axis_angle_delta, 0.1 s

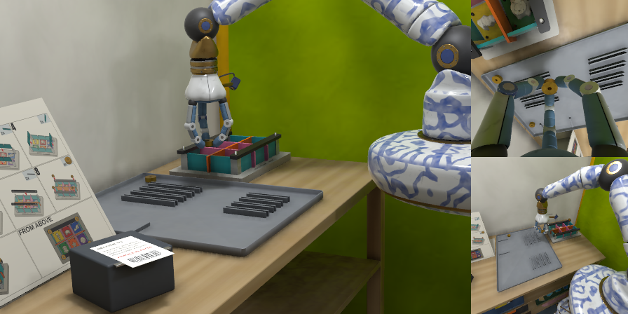R 567 131 918, -1 0 -100, -65 76 0, 21, tips 0 -18 146, 16 9 146, -16 9 146. Base. Camera -255 1605 1286, 44 -87 -24, -89 -45 -4

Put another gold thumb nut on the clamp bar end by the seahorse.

position: 5.0 -4.0 0.0; rotation: 0.02 -0.01 1.00 17.3; gripper: 0.7; thumb: 0.0 0.7 -0.3; index: -1.0 -0.5 -0.5; middle: 1.0 -0.5 -0.5
base: 0.0 0.0 0.0
